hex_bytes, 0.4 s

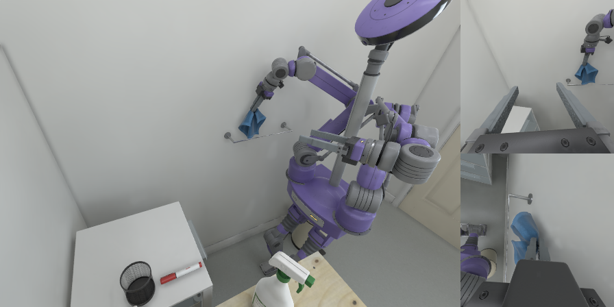R 147 410 1024, -33 89 30, -41 -42 81, 4. L 248 283 532, -77 11 63, 64 16 75, 80. Camera 733, 4 56 83, 100 -7 0

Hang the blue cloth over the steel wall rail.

796645ADB80A802805FFF800800800800800800000
